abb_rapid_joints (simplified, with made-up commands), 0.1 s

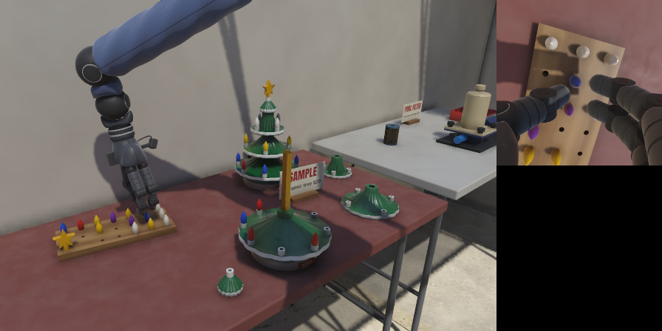R joints 83 36 -118 51 -71 18 -39, 863 -516 813, -19 1 -98, -82 55 17, 19, tips 0 -22 176, 15 20 178, -15 20 178. Torso joints 838. Base. Camera 337 239 1268, 28 -89 -37, -95 -30 0
MoveAbsJ [82.6,35.7,-117.9,51.2,-70.8,18.3,-38.9], v10, fine, tool0;
g_MoveTo 19.0;
Set_thumb [0.0,-21.6,176.4];
Set_index [15.2,20.2,177.9];
Set_middle [-15.2,19.7,177.6];
Set_torso [837.6];
Set_base [0.0,0.0,0.0];

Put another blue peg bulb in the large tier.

MoveAbsJ [82.6,36.1,-117.7,51.7,-70.6,18.1,-38.8], v20, fine, tool0;
Set_thumb [0.0,-21.7,176.4];
Set_index [15.2,20.1,178.0];
Set_middle [-15.2,19.4,177.7];
